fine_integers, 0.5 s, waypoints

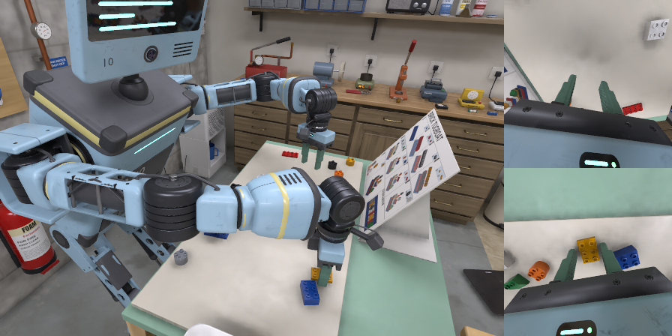R 660 -83 26, -1 0 -100, 19 -98 0, 44. L 549 278 99, 0 0 -100, -89 46 0, 44. Base. Camera 661 -563 571, -30 80 -52, 93 37 3
66041,-8297,2615,31261,2942,-92,4395,54854,27766,9905,16338,-26818,35,4377,0,0,0

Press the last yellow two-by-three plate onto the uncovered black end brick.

66041,-8297,2615,31262,2954,-78,395,54898,27785,9898,16336,-26817,34,4377,47,-60,-6
